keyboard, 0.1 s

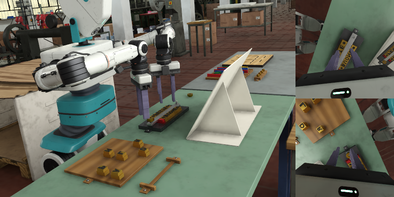R -58 423 1167, -1 100 0, -31 0 95, 42. L 44 431 1348, 0 100 0, 100 0 7, 45. Camera 496, -3 30 95, 99 10 0

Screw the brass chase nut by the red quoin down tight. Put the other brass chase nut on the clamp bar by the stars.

R> d4 f5 w8 L> d9 f1 w17 q10
